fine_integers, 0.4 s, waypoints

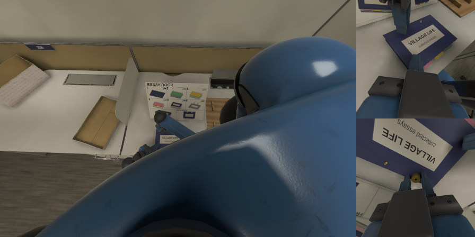R 363 -105 791, 0 0 -100, -7 100 0, 30. L 292 0 792, 14 -81 -56, -99 -17 -1, 0. Base. Head -34 66. Camera 78 -33 1635, 33 -22 -92, -56 -83 0
36305,-10544,79076,1142,-31345,57,3047,29196,-38,79173,17959,-15145,9527,0,0,0,0,-5934,11597

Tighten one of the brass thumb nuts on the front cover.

36354,-10480,79051,2579,-31266,64,47,29096,-29,78762,18039,-15168,9412,0,-4,4,2,-5910,11595
